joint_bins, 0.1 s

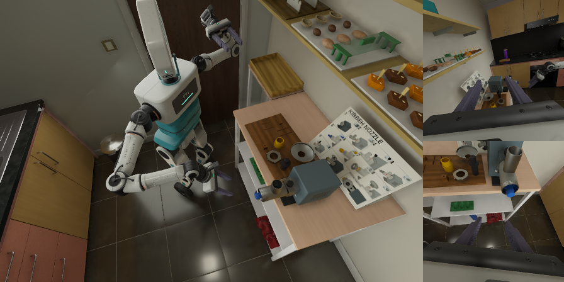R joints 75 69 -78 115 -103 56 14, 527 -242 128, 49 32 -81, 55 -84 0, 69. L joints 47 71 48 138 -67 94 32, 280 270 523, 87 -47 -17, -49 -87 -6, 69. Torso joints 398. Base. Camera 732 -562 1075, -37 44 -82, 85 52 -10

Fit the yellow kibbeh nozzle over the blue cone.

128 128 128 128 128 128 128 137 128 128 128 128 128 128 128 137 128 132 129 138
